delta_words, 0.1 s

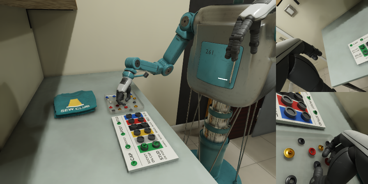R -73 416 784, -2 100 -3, -54 -4 -84, 16, tips 17 25 107, 17 69 108, 6 44 74. L 272 80 435, 0 100 0, 83 0 56, 96, tips 15 12 123, 21 -106 124, 4 -106 125. Base. Camera 429, 0 41 91, 100 0 0

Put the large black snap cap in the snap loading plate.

R down 6t500500499i500500500m501500500 B500500500
